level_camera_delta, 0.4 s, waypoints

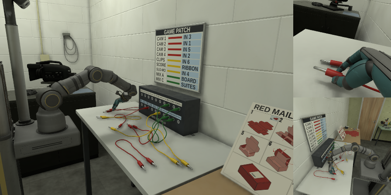R -236 422 1375, -52 83 -19, -31 2 95, 4, tips 13 27 104, 14 49 106, 5 37 55. Base. Camera 459, 0 24 97, 100 -1 0

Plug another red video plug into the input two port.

R517459496494547498496t501509497i501490496m500501497 B500500500
